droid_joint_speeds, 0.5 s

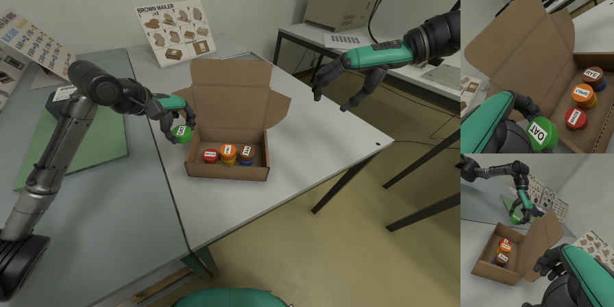R joints 60 42 -8 95 93 -97 -39, 547 -236 953, 7 23 -97, 32 91 24, 50, tips 15 14 124, 21 79 125, 4 80 125, -13 80 122, -27 82 109. L joints 48 33 -22 117 48 -87 7, 550 131 854, 6 -5 -100, -83 55 -8, 45, tips 15 -14 125, 24 -74 126, 6 -75 126, -10 -43 56, -22 -42 51. Torso joints 142. Base. Head 0 34. Camera 201 0 1173, 65 0 -76, 0 -100 0

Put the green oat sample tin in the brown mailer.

[0.00, 0.00, 0.00, 0.00, 0.00, 0.00, 0.00, 0.48, 0.000, 0.000, 0.000, 0.000, 0.000, 0.000, 0.000, 0.000, 0.000, 0.000, 0.000, 0.000, 0.000, 0.000, 0.000, -0.07, -0.21, -0.34, -0.17, -0.38, 0.25, 0.12, 0.69, 0.000, 0.004, 0.001, 0.002, -0.002, 0.000, 0.000, -0.002, 0.000, 0.000, 0.000, 0.000, 0.000, 0.000, 0.000, 0.000, 0.000, 0.000, 0.000, 0.00, 0.00]
